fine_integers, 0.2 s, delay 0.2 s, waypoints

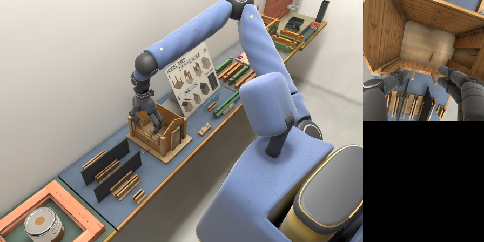R 624 54 138, -5 0 -100, -93 -37 4, 70, tips 0 -47 176, 15 44 178, -15 46 178. Base. Camera -148 535 1066, 53 -47 -70, -65 -76 2
62372,5419,13783,25792,-17457,-611,6973,0,-4697,17616,1517,4430,17814,-1517,4623,17839,0,0,0

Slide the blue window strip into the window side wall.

62577,2598,16783,25892,-17330,-444,7005,0,-4734,17618,1517,4491,17820,-1517,4735,17833,3,-2,2
